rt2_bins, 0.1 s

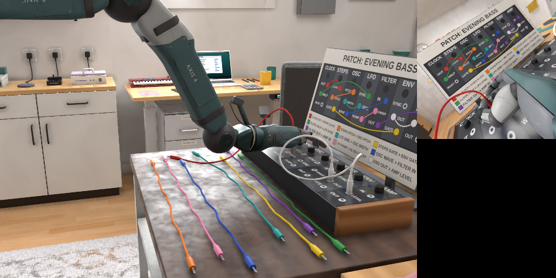R 809 -163 904, 90 38 -21, 39 -92 0, 6, tips 17 32 107, 18 62 108, 6 43 74. Camera -10 -821 1188, 61 75 -28, 78 -63 -1

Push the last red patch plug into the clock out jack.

0 127 128 134 128 128 128 239 128 128 128 128 128 128 128 128 128
